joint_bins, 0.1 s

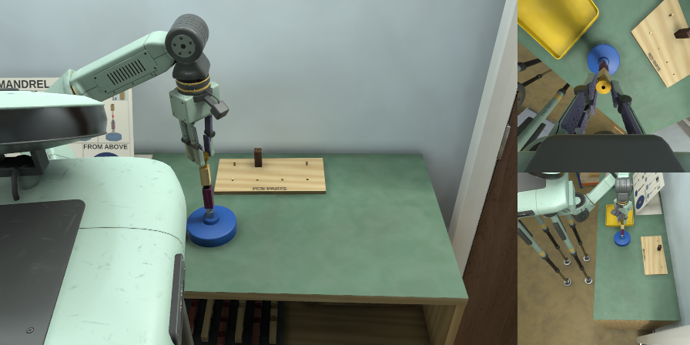R joints -27 114 50 109 51 115 39, 496 -196 223, 0 0 -100, 65 -76 0, 23. Torso joints 610. Base. Camera -387 -277 830, 80 -3 -61, -7 -100 -4

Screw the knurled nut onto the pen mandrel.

128 128 128 128 128 128 167 0 128 128 128 128
